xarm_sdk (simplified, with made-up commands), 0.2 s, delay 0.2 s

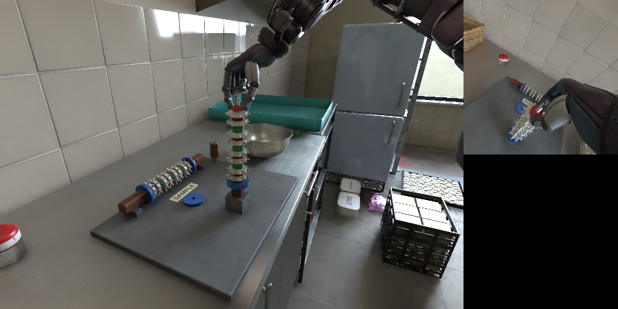R 475 -70 260, 2 24 -97, 100 -6 0, 10, tips 13 23 105, 12 55 105, 6 38 54, -8 35 49, -18 34 44. Base. Camera 284 401 372, 37 -84 -40, -92 -40 -1
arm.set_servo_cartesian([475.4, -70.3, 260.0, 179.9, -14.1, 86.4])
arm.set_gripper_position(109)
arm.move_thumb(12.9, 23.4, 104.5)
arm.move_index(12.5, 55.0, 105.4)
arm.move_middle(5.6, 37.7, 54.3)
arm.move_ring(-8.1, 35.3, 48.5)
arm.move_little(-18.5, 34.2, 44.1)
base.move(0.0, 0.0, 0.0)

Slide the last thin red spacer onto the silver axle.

arm.set_servo_cartesian([474.7, -70.1, 257.6, 179.9, -14.1, 86.4])
arm.set_gripper_position(0)
arm.move_thumb(13.3, 29.1, 103.1)
arm.move_index(13.5, 49.2, 103.9)
arm.move_middle(5.5, 37.8, 54.5)
arm.move_ring(-8.2, 35.3, 48.5)
arm.move_little(-17.9, 34.7, 43.6)
base.move(0.1, 0.2, 0.0)
